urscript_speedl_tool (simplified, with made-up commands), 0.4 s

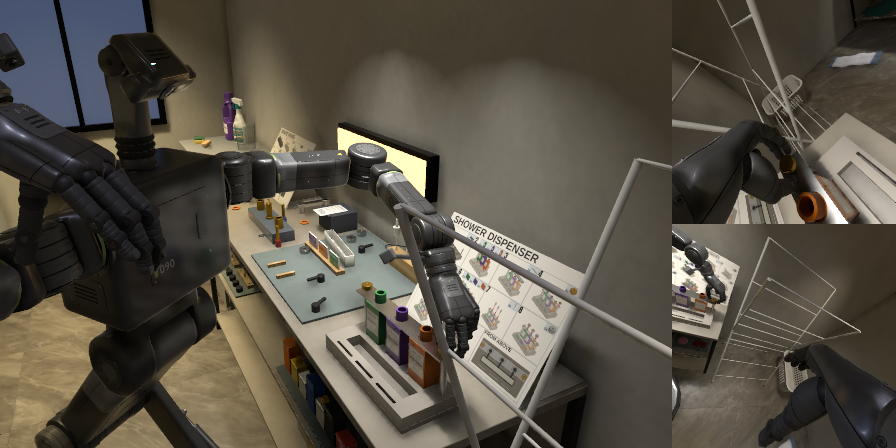R -227 188 413, 0 100 0, 100 0 -1, 96, tips 15 -12 123, 21 106 124, 4 106 125, -13 107 122, -28 104 102. L 197 583 808, 1 100 1, -29 -1 96, 30, tips 15 -24 124, 24 -70 125, 6 -69 125, -10 -40 66, -22 -39 60. Base. Camera 736, -1 37 93, 100 2 0

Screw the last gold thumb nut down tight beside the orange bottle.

right: speedl(in_tool([-0.001, 0.000, 0.000, 0.00, 0.00, 0.00]), a=5)
right: rq_move(0)
right: set_thumb([0.000, 0.000, 0.000])
right: set_index([0.000, 0.000, 0.000])
right: set_middle([0.000, 0.000, 0.000])
right: set_ring([0.000, 0.000, 0.000])
right: set_little([0.000, 0.000, 0.000])
left: speedl(in_tool([0.001, 0.000, -0.002, 0.01, -0.01, -0.85]), a=5)
left: rq_move(197)
left: set_thumb([-0.001, -0.010, 0.000])
left: set_index([0.000, 0.010, 0.000])
left: set_middle([0.000, 0.009, 0.000])
left: set_ring([0.000, 0.000, 0.000])
left: set_little([0.000, 0.000, 0.000])
set_base([0.000, 0.000, 0.000])
